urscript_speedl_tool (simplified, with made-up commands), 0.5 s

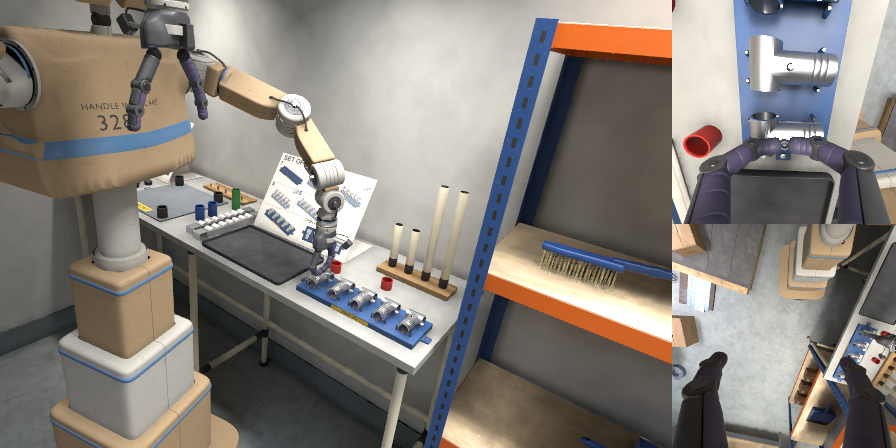R -243 129 673, 0 100 0, 38 0 92, 126, tips 0 -74 146, 0 74 147. L 22 624 1089, -1 100 0, -52 0 -85, 5, tips 0 12 129, 0 -10 130. Base. Camera 670, 4 39 92, 99 -10 0

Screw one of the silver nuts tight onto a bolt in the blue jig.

right: speedl(in_tool([0.000, 0.000, 0.000, 0.00, 0.00, 0.00]), a=5)
right: rq_move(0)
right: set_thumb([0.000, 0.000, 0.000])
right: set_index([0.000, 0.000, 0.000])
left: speedl(in_tool([0.000, 0.002, -0.004, 0.01, 0.01, -0.65]), a=5)
left: rq_move(235)
left: set_thumb([0.000, 0.015, 0.005])
left: set_index([0.000, -0.020, 0.007])
set_base([0.000, 0.000, 0.000])
